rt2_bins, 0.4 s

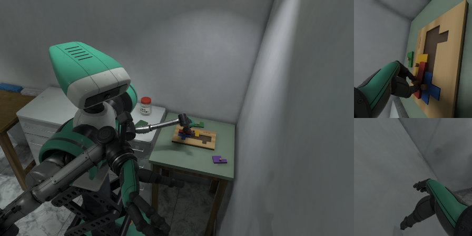R 405 -413 651, 97 -11 -23, -9 -99 8, 96, tips 15 -12 123, 21 106 124, 4 106 125, -13 107 122, -28 104 102. L 347 553 47, -34 30 -89, -64 -77 -1, 1, tips 15 -36 124, 16 -60 125, 6 -45 63, -10 -43 56, -22 -42 50. Base. Camera 431 -704 1097, -9 79 -61, 98 18 8

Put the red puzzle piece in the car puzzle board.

0 128 128 128 128 128 128 0 128 128 128 128 128 128 128 128 128 128 128 128 128 128 128 129 128 125 127 125 128 254 128 128 128 128 128 128 128 128 128 128 128 128 128 128 128 128 128 128
